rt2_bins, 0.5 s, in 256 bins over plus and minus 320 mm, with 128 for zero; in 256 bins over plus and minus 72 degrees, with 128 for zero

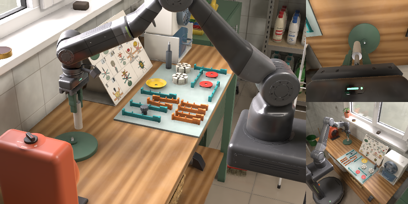R 678 180 147, 0 -1 -100, 2 100 -1, 27. Base. Camera 2 1255 859, 31 -82 -49, -94 -35 1

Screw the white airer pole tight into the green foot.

0 130 142 127 128 128 147 255 128 128 128
